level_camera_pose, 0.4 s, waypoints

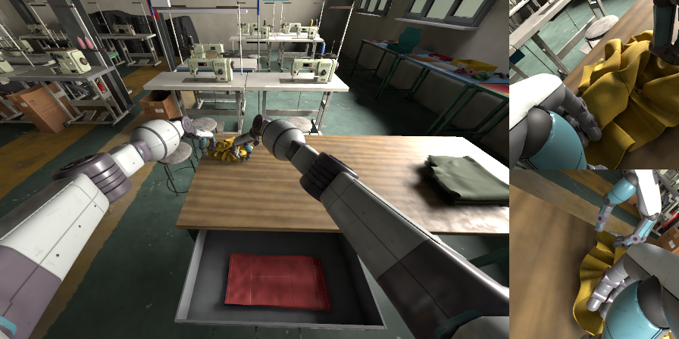R -68 642 749, 2 100 4, -93 1 36, 33, tips 21 32 153, 30 85 155, 6 85 154. L -276 641 802, 0 100 0, -47 0 -88, 34, tips 21 -31 153, 30 -86 155, 5 -86 154. Base. Head 0 45. Camera 1472, 0 71 71, 100 0 0
R483661437502600504407501536033t500500500i500500500m500500500 L431660451500600500453500412034t500500500i500500500m500500500 B500500500 E500500

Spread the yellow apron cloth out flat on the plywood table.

R484661436502600505407500537033 L431660451504600509454510412016t501490498i500507499m501505500
